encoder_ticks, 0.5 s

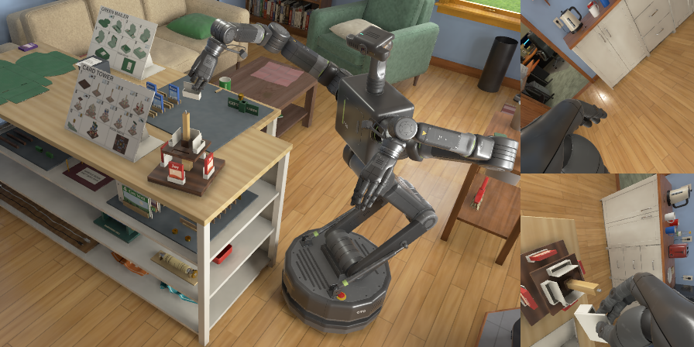R joints 127 29 -102 61 104 -73 -45, 644 -215 362, 36 -42 -83, 42 87 -26, 0, tips 15 38 124, 23 53 125, 6 51 125, -10 42 56, -22 42 51. L joints 61 124 -25 135 98 -78 56, 277 429 292, 0 0 -100, -86 -51 0, 96, tips 15 12 123, 21 -106 124, 4 -106 125, -13 -107 122, -28 -104 102. Torso joints 234. Base. Camera 988 1350 1183, -30 -74 -60, -94 32 7
3495,2382,892,2747,3235,1217,1532,0,15,38,124,23,53,125,6,51,125,-10,42,56,-22,42,51,2738,3460,1760,3583,3160,1165,2686,96,15,12,123,21,-106,124,4,-106,125,-13,-107,122,-28,-104,102,234,0,0,2048

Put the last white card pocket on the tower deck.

3410,2125,895,2436,3198,1223,1534,0,16,48,120,23,49,123,6,45,123,-10,42,56,-22,42,51,2738,3460,1761,3583,3160,1165,2687,96,15,12,123,21,-106,124,4,-106,125,-13,-107,122,-28,-104,102,234,0,0,2048
